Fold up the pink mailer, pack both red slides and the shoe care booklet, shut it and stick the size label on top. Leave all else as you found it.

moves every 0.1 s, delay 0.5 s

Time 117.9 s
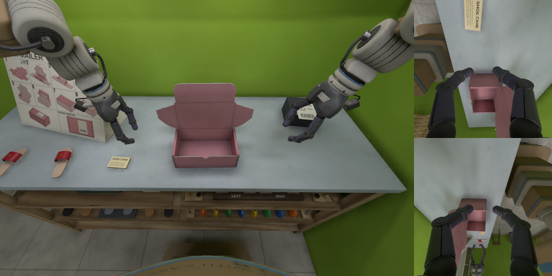C550 R560586328465594502497501400036t500473646i500526646e617517284 L442597335515599503491498600036t500526646i500474647e398515292 E500550

hold
hold
L499499498
L498499498
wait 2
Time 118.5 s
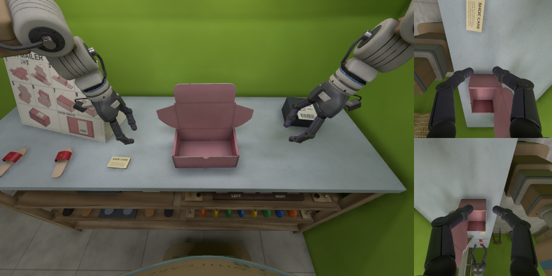C550 R560586328465594501497500400036t500473646i500526646e617516284 L442597335515599503491499600036t500526646i500474647e398516292 E500550

hold
Lt500501500i500499500
Lt500510503i500491503
Lt500523504i500474504
Lt500536502i500460501
Lt500538497i500462497
Lt500525496i500475496
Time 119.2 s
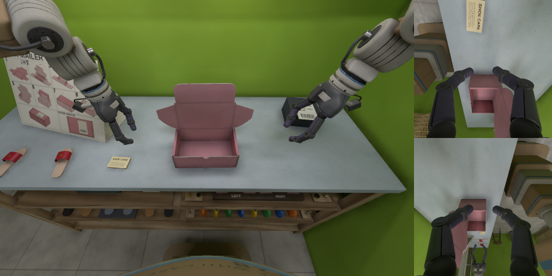C550 R560586328465594501497500400036t500473646i500526646e617516284 L442597335515599503491499600036t500527646i500474647e398516292 E500550

Lt500513497i500488497
hold
hold
Rt500499501
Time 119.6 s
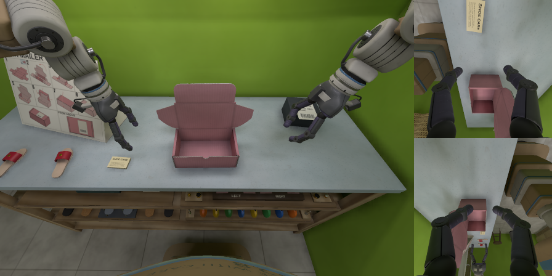C550 R560586328465594501497500400036t500473646i500526646e617516284 L442597335515599503491499600095t500556650i500444651e398516292 E500550

Rt500491504i500509503 Lt500499500
Rt500476505i500526504
Rt500462502i500537502
Rt500465497i500538497
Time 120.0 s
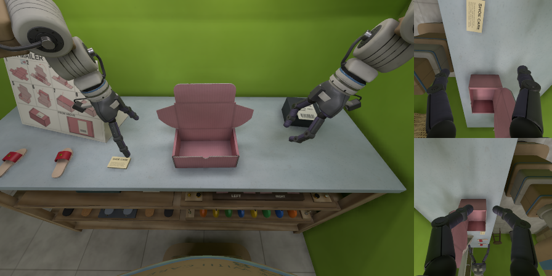C550 R560586328465594501497500400036t500473646i500526646e617516284 L442597335515599503491499600126t500575646i500426647e398516292 E500550

Rt500478496i500526496
Rt500487496
hold
hold
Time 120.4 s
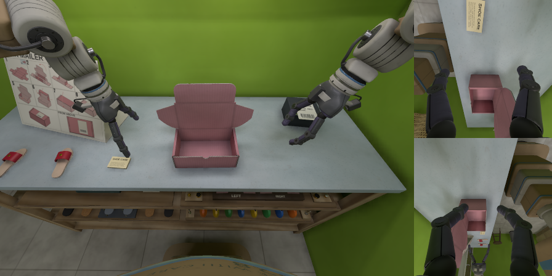C550 R560586328465594501497500400068t500457651i500542650e617516284 L442597335515599503491499600126t500574646i500426647e398516292 E500550

Rt500500499 L486502497501490501500t500497500i500503500
Rt500501500 L471506495502479502500t500488500i500512500
L457509492502470501500
L448511492503464500500t500490499i500510499
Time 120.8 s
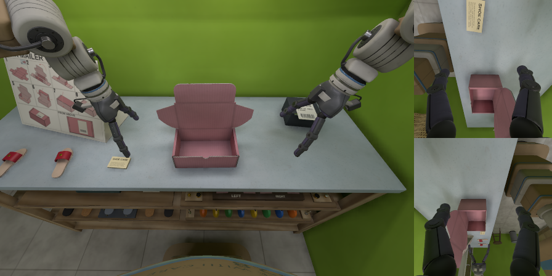C550 R560586328465594501497500400126t500426647i500573647e617516284 L442597335515599503491499600126t500574646i500426647e398516292 E500550

L444512492504460500500t500493499i500510499
L444512491505460500500t500495500i500510500
L444512491506461498500t500495500i500511500
L445512492506461497500t500494500i500511500e472513467
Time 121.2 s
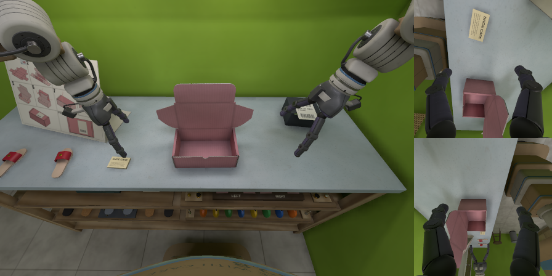C551 R560586328465594501497499400126t500425646i500574647e617516284 L434599334512599507471497596116t500567647i500434648e393517289 E500550

L444513491507460496500t500493500i500504500
L445512492508461495500t500492500i500505500
L445512492508462494500t500492500
L446512492508465493500t500499500i500510499
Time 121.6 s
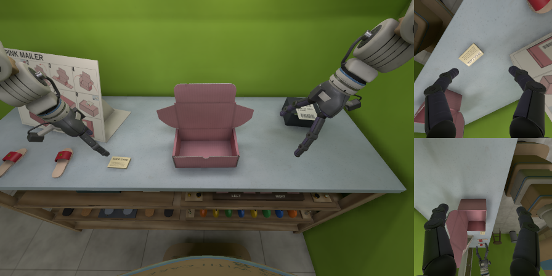C550 R560586328465594501497500400126t500425646i500574647e617516284 L410605331506598519423492564095t500557646i500446647e377523278 E500550

L458508493505479496500t500501500i500501500
L470505495502492499500t500499500
L486501498t500497500
hold
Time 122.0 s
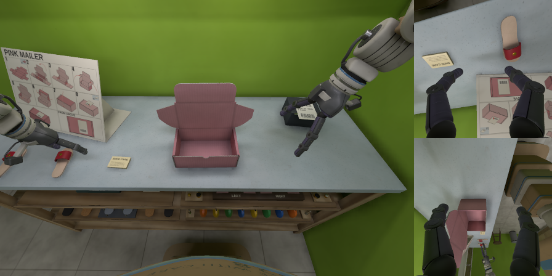C550 R560586328465594501497500400126t500425646i500574647e617516284 L386610328499595530401496510078t500549646i500454647e366530262 E500550

L501498499
hold
L501501500t500495500i500506500
L501512507500499500500t500488500i500512500
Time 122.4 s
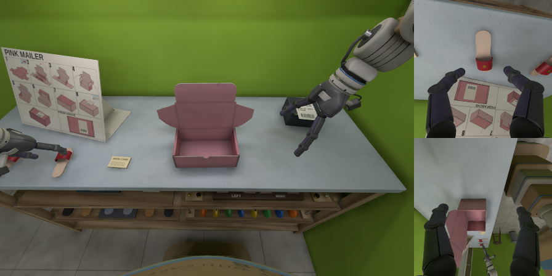C550 R560586328465594501497500400126t500425646i500574647e617516284 L370614327496594535401501484073t500547646i500457647e361535252 E500550

L500524515500498500500t500488500i500512500
L500528515t500488500i500512500
L499526511t500488500i500512500e507504519
L500518507t500497499i500504499
L500510504t500493498i500511497
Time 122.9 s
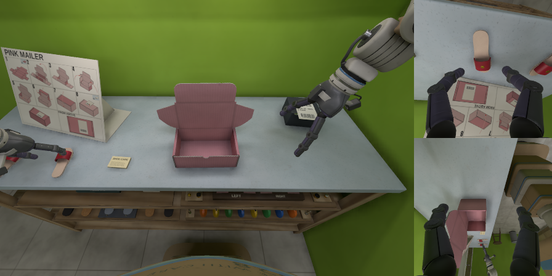C550 R560586328465594501497500400126t500425646i500574647e617516284 L369615327495594535401501484071t500544646i500457647e361535251 E500550

L501505501t500489497i500517496
Lt500493499i500509499
L500504500500500500500t500494499
hold
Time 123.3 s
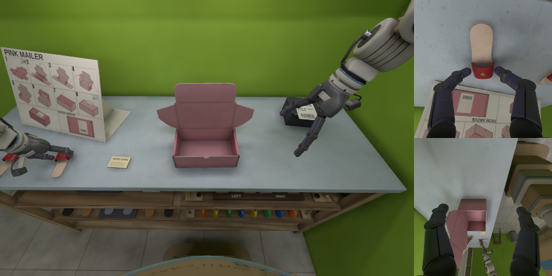C550 R560586328466594501497499400126t500425646i500574647e617516284 L369626332495594534402501482041t500529646i500471647e364537259 E500550

L500501500
L500497500
L500486499
L501474496
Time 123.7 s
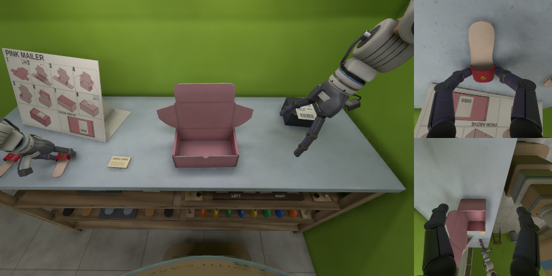C550 R560586329465594501497500400126t500425646i500574647e616516285 L368628334495594535402501482040t500529646i500473646e364538261 E500550

L502462492t500492499i500511498
L502458491t500492498i500512497
L502472493t500491498i500513496
Lt500490498i500515496
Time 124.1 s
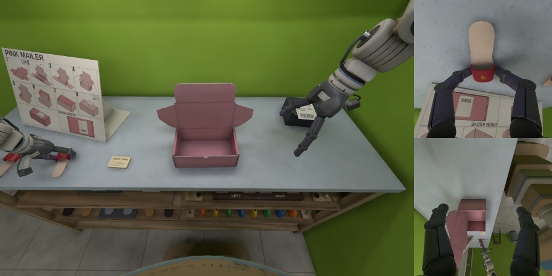C550 R560586329465594501497499400126t500425646i500574647e617516285 L368627334495594535402501482040t500529646i500472646e364537261 E500550

Lt500489497i500516495
Lt500488497i500517495
Lt500487496i500519494
hold
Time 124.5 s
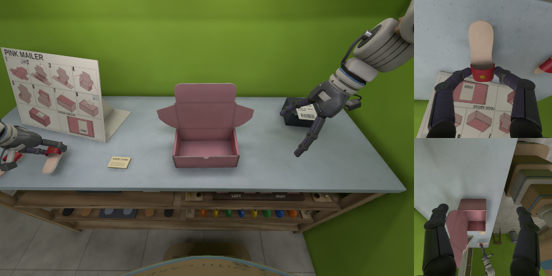C550 R560586328465594501497500400126t500425646i500574647e617516284 L369614332495593535402501482040t500528646i500472647e363534256 E500550

L501497499t500486496i500520494
L502496499
hold
hold
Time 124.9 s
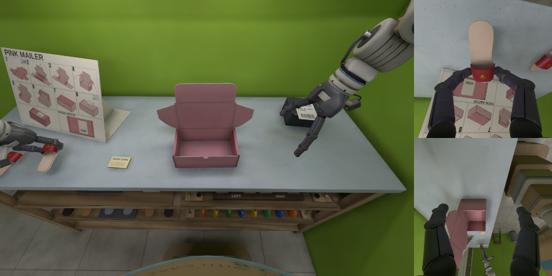C550 R560586328465594501497499400126t500425646i500574647e617516284 L369612331495594535402501482039t500528646i500472646e363533255 E500550

hold
L516495499500504500500
L532491499499508500500
L546488499499512501500
L556486498498515501500e509488519
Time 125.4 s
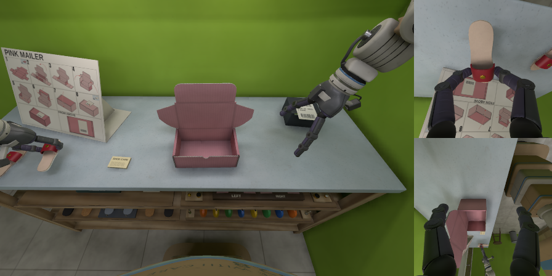C550 R560586328465594501497500400126t500425646i500574647e617516284 L369611331495594535402501482039t500528646i500472646e362533255 E500550

L561485497498516500500e512486523
L560485498498515500500e515485526
L561487499499516500500
L561489500499516499500
